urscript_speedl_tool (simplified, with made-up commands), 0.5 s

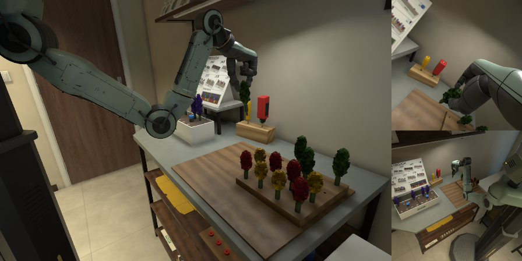R 172 130 798, 14 99 4, 84 -15 52, 19, tips 19 30 148, 20 83 150, 8 54 76, -13 51 67. Base. Camera 446, -3 35 93, 100 8 0

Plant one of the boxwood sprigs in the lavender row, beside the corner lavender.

speedl(in_tool([0.280, 0.013, -0.070, -0.14, 0.06, 0.00]), a=5)
rq_move(246)
set_thumb([0.000, 0.000, 0.000])
set_index([0.000, 0.000, 0.000])
set_middle([0.000, 0.000, 0.000])
set_ring([0.000, 0.000, 0.000])
set_base([0.000, 0.000, 0.000])
